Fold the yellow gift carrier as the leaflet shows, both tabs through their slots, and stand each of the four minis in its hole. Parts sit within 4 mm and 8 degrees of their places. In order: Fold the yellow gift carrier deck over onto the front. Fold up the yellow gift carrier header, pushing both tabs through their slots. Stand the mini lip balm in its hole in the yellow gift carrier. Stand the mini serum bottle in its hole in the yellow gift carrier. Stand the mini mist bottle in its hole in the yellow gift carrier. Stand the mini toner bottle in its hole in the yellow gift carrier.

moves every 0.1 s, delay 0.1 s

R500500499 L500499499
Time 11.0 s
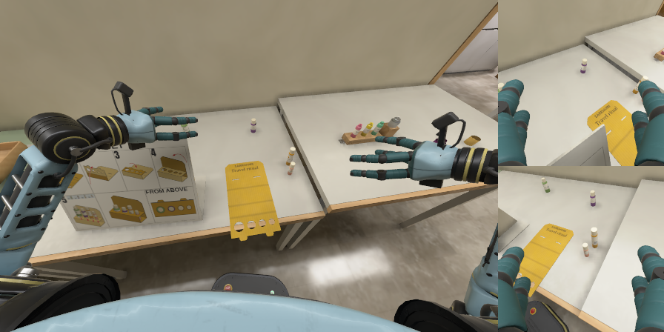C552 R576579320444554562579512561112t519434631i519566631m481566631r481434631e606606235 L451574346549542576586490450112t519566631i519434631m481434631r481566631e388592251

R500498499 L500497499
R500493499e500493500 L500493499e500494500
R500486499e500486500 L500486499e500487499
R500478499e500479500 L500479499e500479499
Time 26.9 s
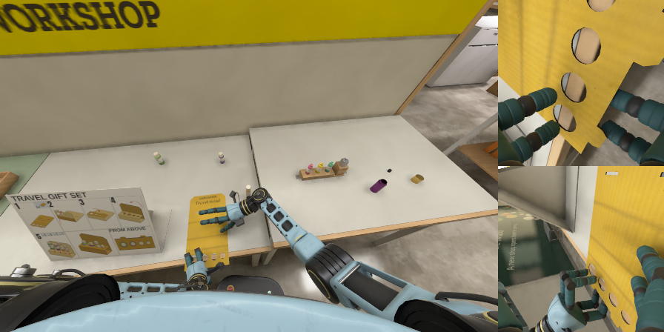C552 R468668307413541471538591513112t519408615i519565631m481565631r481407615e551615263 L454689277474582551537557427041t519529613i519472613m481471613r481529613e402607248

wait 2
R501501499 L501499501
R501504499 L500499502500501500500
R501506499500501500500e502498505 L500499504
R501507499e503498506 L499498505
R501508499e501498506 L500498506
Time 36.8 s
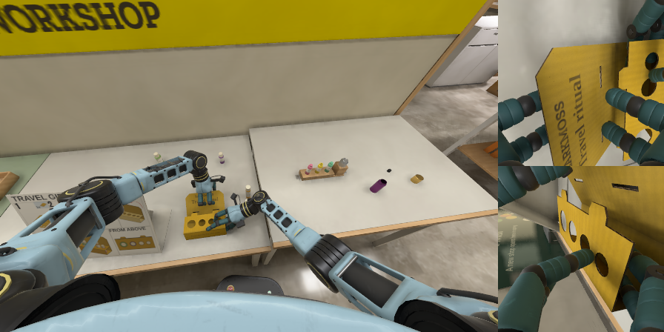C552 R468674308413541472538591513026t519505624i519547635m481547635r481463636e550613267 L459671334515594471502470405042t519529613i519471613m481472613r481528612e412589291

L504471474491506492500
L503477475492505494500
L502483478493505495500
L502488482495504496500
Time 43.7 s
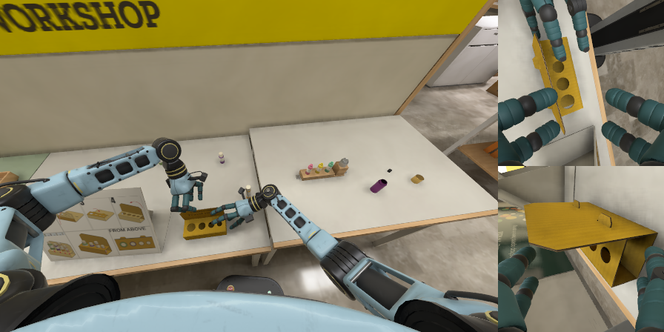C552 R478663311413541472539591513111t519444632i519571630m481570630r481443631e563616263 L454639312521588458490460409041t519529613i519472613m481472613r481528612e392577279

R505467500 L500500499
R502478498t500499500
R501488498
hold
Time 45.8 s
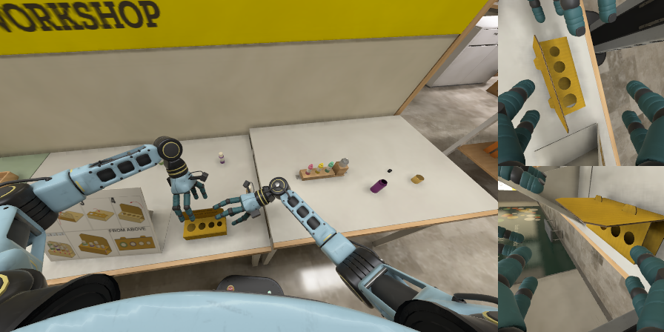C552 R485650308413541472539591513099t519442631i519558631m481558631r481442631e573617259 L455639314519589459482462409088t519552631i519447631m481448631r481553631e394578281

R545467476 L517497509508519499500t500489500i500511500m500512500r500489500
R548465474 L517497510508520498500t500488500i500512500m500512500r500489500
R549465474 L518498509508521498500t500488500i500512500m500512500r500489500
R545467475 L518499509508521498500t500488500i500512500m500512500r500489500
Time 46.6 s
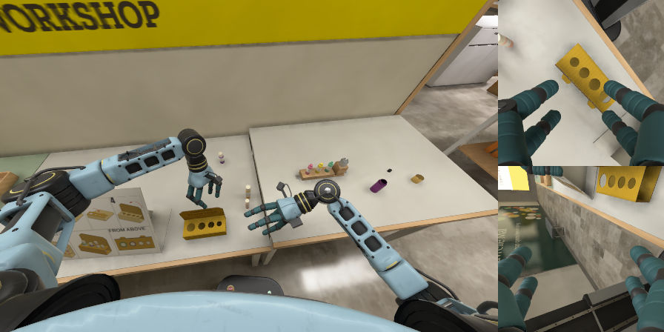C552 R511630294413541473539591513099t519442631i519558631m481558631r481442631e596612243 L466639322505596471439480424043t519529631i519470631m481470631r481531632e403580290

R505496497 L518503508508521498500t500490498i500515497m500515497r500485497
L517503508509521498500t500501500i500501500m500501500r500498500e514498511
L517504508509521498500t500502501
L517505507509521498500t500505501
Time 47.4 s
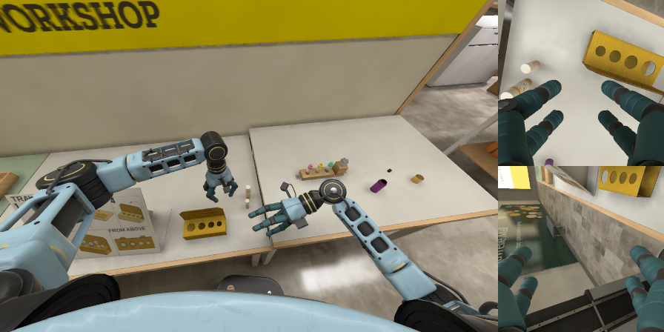C552 R512629294413541472539591513099t519442631i519558631m481558631r481442631e597612242 L478643328499599489408494461040t519528631i519472631m481472631r481528631e413580296

L516509504509521498500
L515511502509521498500
L515512501508521498500
L515513500508521498500
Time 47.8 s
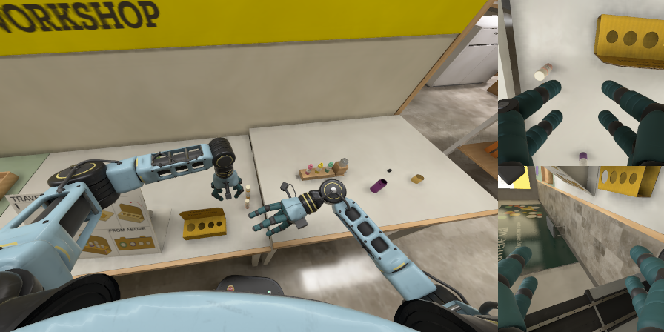C552 R512629294413541472539591513099t519442631i519558631m481558631r481442631e597612242 L484646330499600499401499485040t519528631i519472631m481472631r481528631e415582297

L514513499508521498500
L513514498509521498500
L513514497509521498500
L512514496508521498500
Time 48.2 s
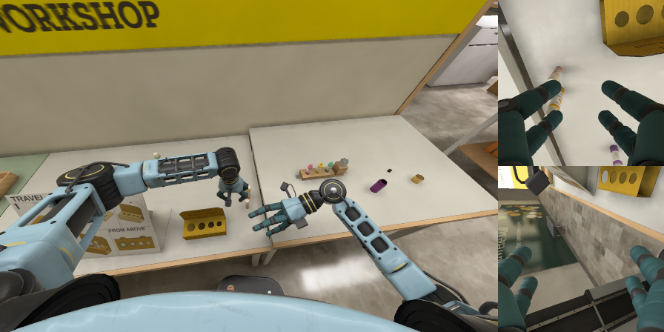C552 R512629294413541472539591513099t519442631i519558631m481558631r481442631e597612242 L488651330502600509401501511040t519528631i519472631m481472631r481528631e417583297

L511514494508521498500
L510515492508521497500
L509514490508521497500
L508513490508519498500e498502498
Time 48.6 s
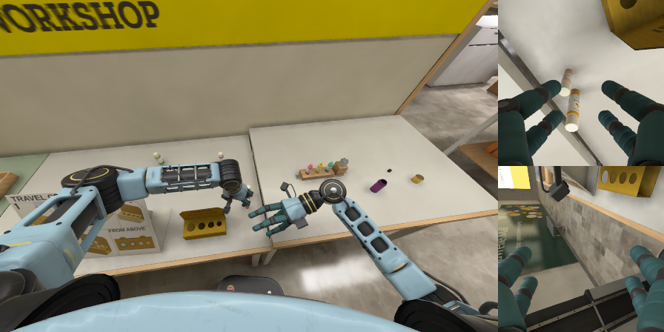C552 R512629294413541472539591513099t519442631i519558631m481558631r481442631e597612242 L492657328508598517407502536040t519528631i519472631m481472631r481528631e417585296

L507510490507516498500e499501499
L506507492505512499500
L504505493503509499500
hold
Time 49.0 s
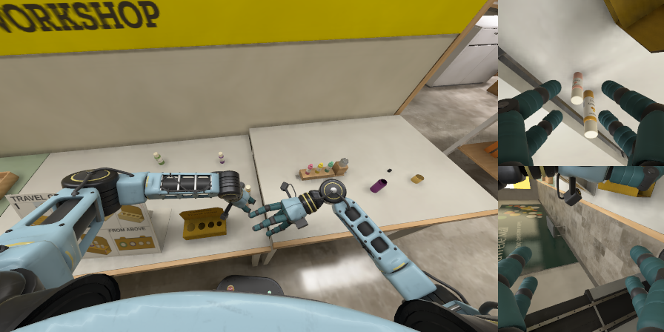C552 R512629294413541472539591513099t519442631i519558631m481558631r481442631e597612242 L495659325512597522414500551040t519528631i519472631m481472631r481528631e417585296

hold
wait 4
R499499498 L499499499
hold
hold
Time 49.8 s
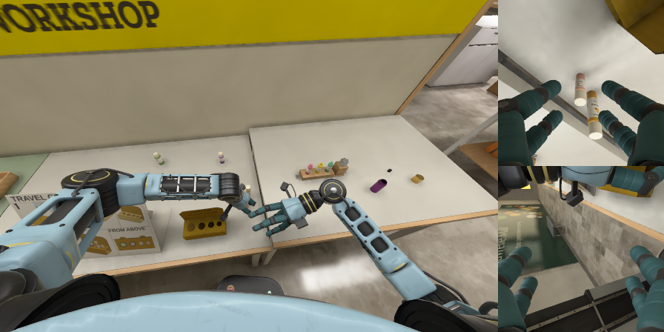C552 R512629294413541472539591513099t519442631i519558631m481558631r481442631e597612242 L495660325513597522415500552040t519528631i519472631m481472631r481528631e416585296

hold
R500500499 L501508503
L503516506
L506525508
L506528509
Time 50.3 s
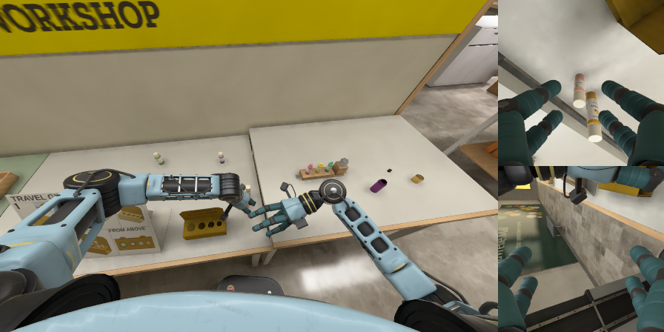C552 R512629294413541472539591513099t519442631i519558631m481558631r481442631e597612242 L496663327513597522415500552040t519528631i519472631m481472631r481528631e419587296

L505525506
L502517504
L501509501
hold
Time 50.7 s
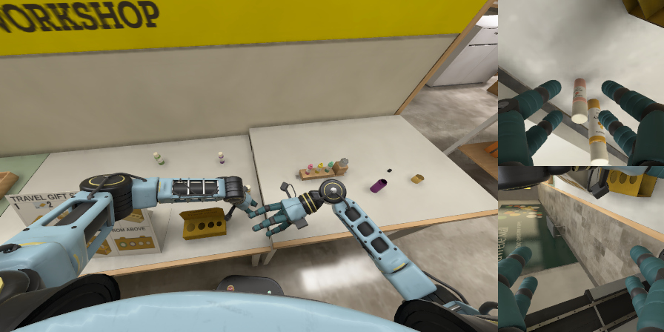C552 R512629294413541472539591513099t519442631i519558631m481558631r481442631e597612242 L497672329513597521415500552040t519528631i519472631m481472631r481528631e422590295

hold
hold
Lm500509500r500492500
Lm500512499r500487499
Lm500513498r500486497
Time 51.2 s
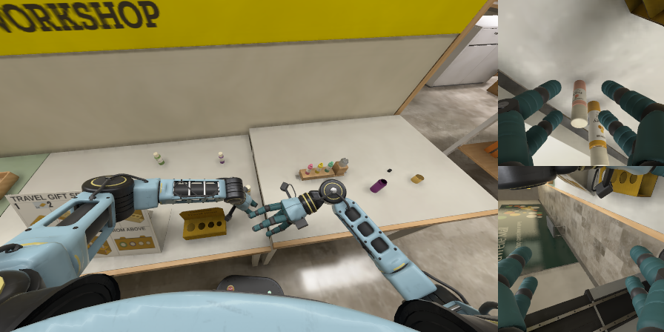C552 R512629294413541472539591513099t519442631i519558631m481558631r481442631e597612242 L497672329513597522415500552040t519528631i519472631m481478631r481522631e422590295

Lm500513497r500486497
Lm500513497r500487496
Lm500513497r500487496
Lm500513496r500486495
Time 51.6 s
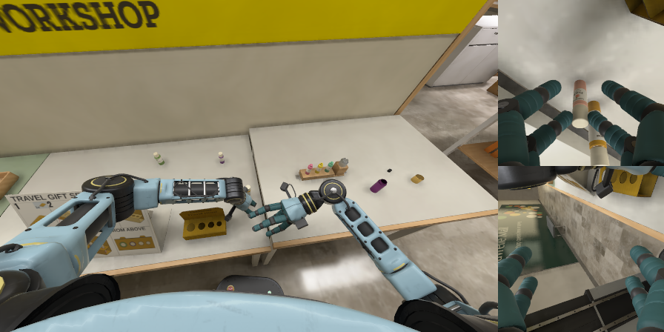C552 R512629294413541472539591513099t519442631i519558631m481558631r481442631e597612242 L497672329513597522415500552040t519528631i519472631m481484630r481514630e422590295

hold
hold
L500496499m500513495
L499491499
L497480499501499499500
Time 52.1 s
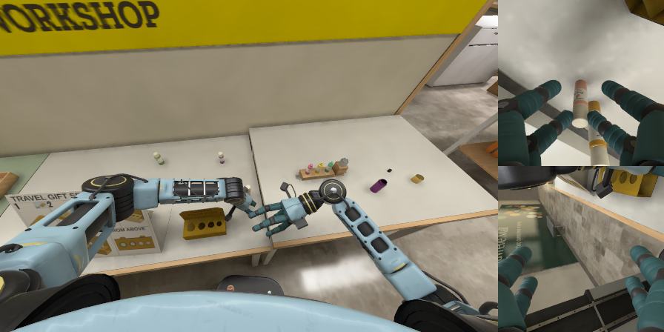C552 R512629294413541472539591513099t519442631i519558631m481558631r481442631e597612242 L497671329513597522415500552040t519528631i519472631m481484631r481514630e422590295

L494471499502497499500
L491460495504495499500
L487454491505493498500
L484454481506491498500
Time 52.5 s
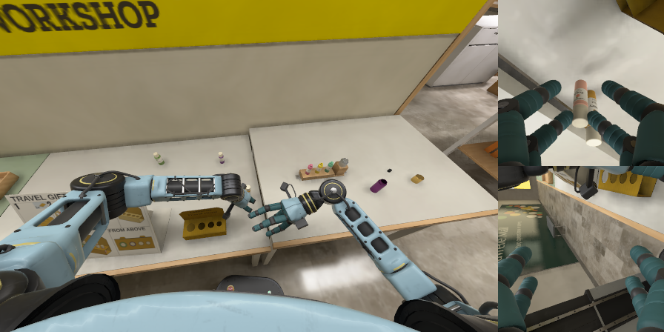C552 R512629294413541472539591513099t519442631i519558631m481558631r481442631e597612242 L495661328514596525413499549040t519528631i519472631m481484631r481514630e415586295

L482460470507490497500
L479474459508489497500e473495485
L476488452508489497500
L469503452508489497500
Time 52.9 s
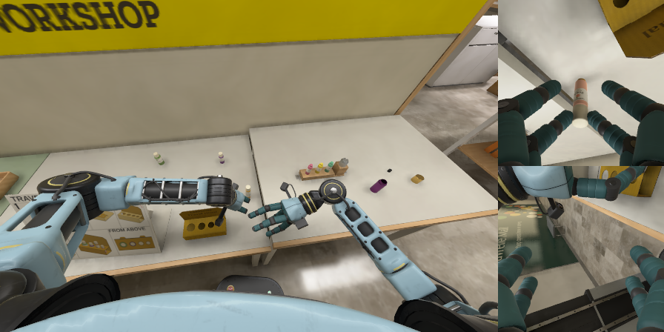C552 R512629294413541472539591513099t519442631i519558631m481558631r481442631e597612242 L489648318514593535408499538040t519528631i519472631m481484631r481514630e406583290

L464512456507489497500
L461518465506490497500
L463521474505491498500
L470521485504493499500
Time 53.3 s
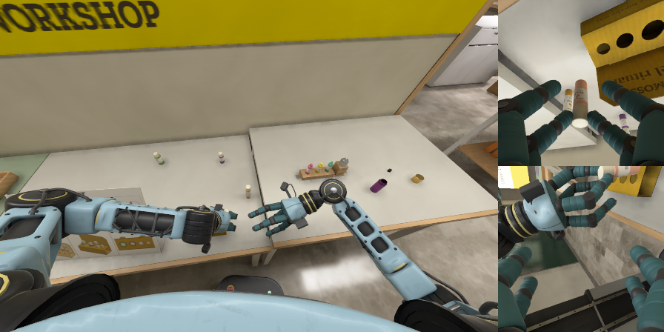C552 R512629294413541472539591513099t519442631i519558631m481558631r481442631e597612243 L477652305512589545404500526040t519528631i519472631m481484631r481514630e395584279

L479519493503496499500
L489515498502498500500
L495511500
L499506500
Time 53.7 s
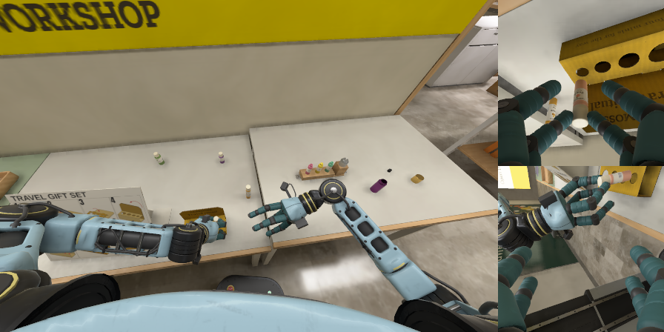C552 R512629294413541472539591513099t519442631i519558631m481558631r481442631e598612243 L470658303510587548402500521040t519528631i519472631m481484631r481514630e393585274

hold
hold
hold
L500502498500500499500
L500504497500500498500
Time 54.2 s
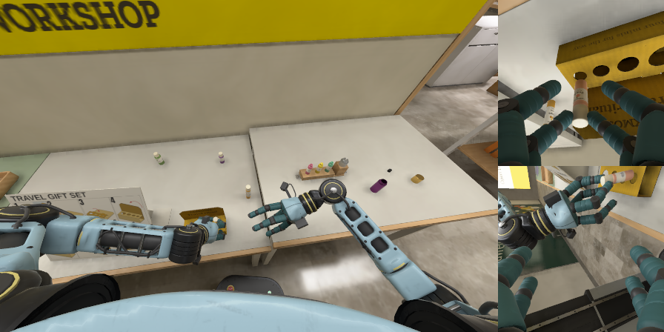C552 R512629294413541472539591513099t519442631i519558631m481558631r481442631e597612243 L470660303511587548402500521040t519528631i519472631m481484631r481514630e393585274

L499505496
L499505495
L499504495
L500504495
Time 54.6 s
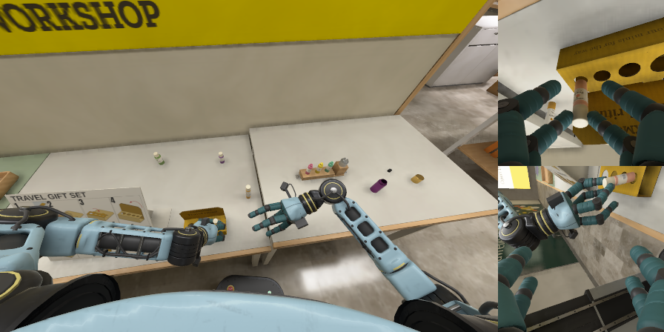C552 R512629294413541472539591513099t519442631i519558631m481558631r481442631e597612243 L469661302512587548402501521040t519528631i519472631m481484631r481514630e392585273

L500503497498500500500
L501503499495500500500
L501503503492500501500
L502504506489500503500
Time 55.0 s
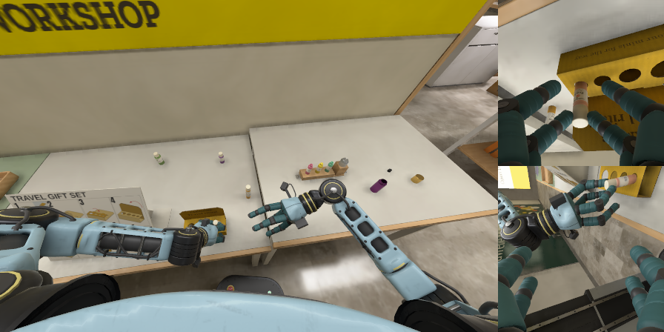C552 R512629294413541472539591513099t519442631i519558631m481558631r481442631e597612243 L470663301511589544402502521040t519528631i519472631m481484631r481514630e393585274

L502506509486501503500e510495517
L502509510486500503500
L502513508489500502500
L502516505493500502500
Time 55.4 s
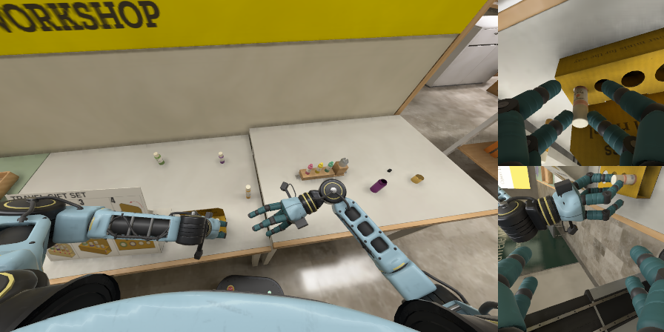C552 R512629294413541472539591513099t519442631i519558631m481558631r481442631e597612242 L470666304508595530402502521040t519528631i519472631m481484631r481514630e396584279

L501516501
L500513499
L500508498
L500504499
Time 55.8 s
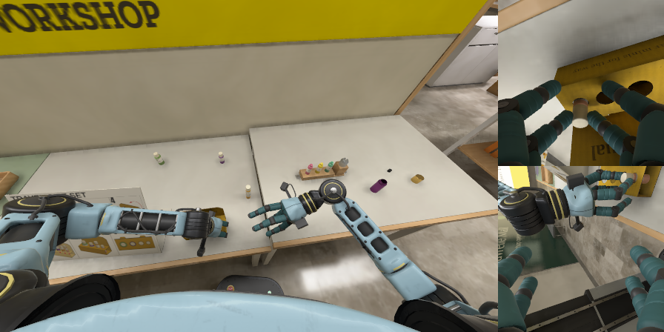C552 R512629294413541472539591513099t519442631i519558631m481558631r481442631e597612243 L470671305507596527402501521040t519528631i519472631m481484631r481514630e398586280

hold
hold
L500502499500500499500t500496500i500505500m500499500r500502501
hold
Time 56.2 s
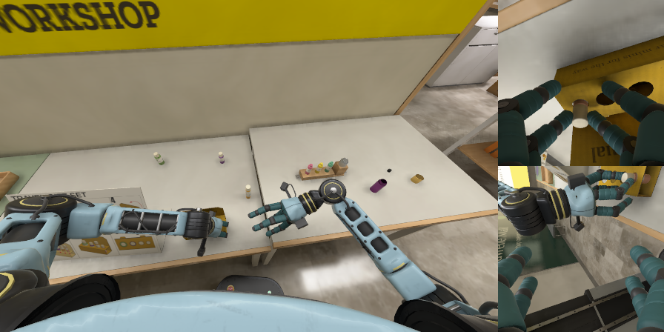C552 R512629294413541472539591513099t519442631i519558631m481558631r481442631e597612243 L470671305507596527402501521039t518528631i519473631m481484631r481514630e398586281

Li500505500
Lt500496500i500504500
Lt500496500
hold
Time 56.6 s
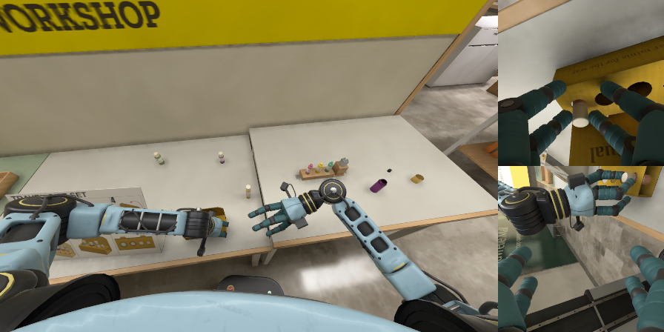C552 R512629294413541472539591513099t519442631i519558631m481558631r481442631e598612243 L470671305507596527402501521032t518527631i519478631m481483631r481516631e398586280

Lt500498500i500504499m500504499r500495499
Lt500493498i500512496m500512496r500487495
Lt500488497i500519493m500520492r500480491
Lt500487496i500518493m500520491r500480490
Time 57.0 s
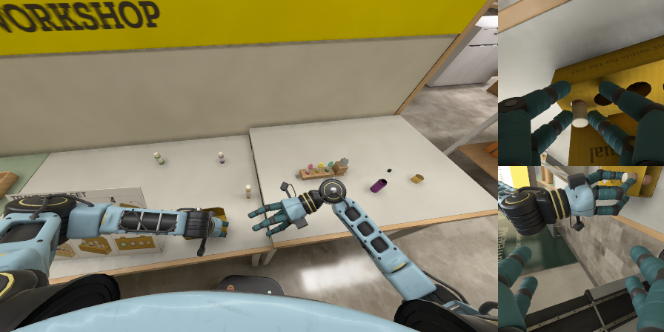C552 R512629294413541472539591513099t519442631i519558631m481558631r481442631e597612243 L470671305507596527402501521017t518521629i519488628m481484631r481514631e398586280

L500500499t501499502i500491503m500494501r500508501
L499497498t500505503m500493501r500510501
L499493498500500500500m500492500r500511501
L499486496m500496500r500506500
